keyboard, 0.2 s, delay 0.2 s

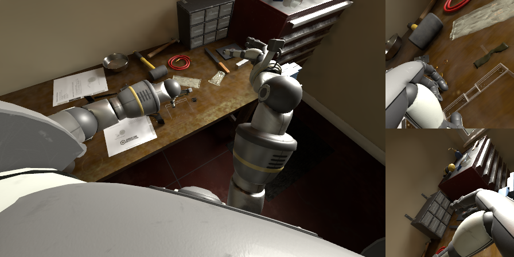R 125 234 392, -66 13 74, 76 9 65, 81, tips 13 -10 103, 18 89 104, 3 90 105, -11 90 102, -24 88 86. L -110 577 483, 1 100 -4, 44 -4 -90, 23, tips 14 -15 91, 14 -64 91, 5 -37 62, -8 -34 56, -18 -33 50. Camera 600, 0 87 50, 100 0 0

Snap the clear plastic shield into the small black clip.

L> f10 w2 q1 x3 index 0 -1 0
